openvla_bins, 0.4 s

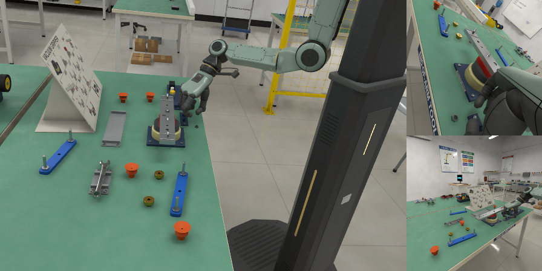R -38 -73 1350, -15 89 44, -66 24 -71, 12, tips 22 34 129, 23 79 131, 8 52 89, -13 48 79. Base. Camera 1432, 11 -87 -48

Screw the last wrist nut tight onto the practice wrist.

133 142 129 128 127 127 26 128 128 128 128 128 128 128 128 128 128 128 128 128 128 128
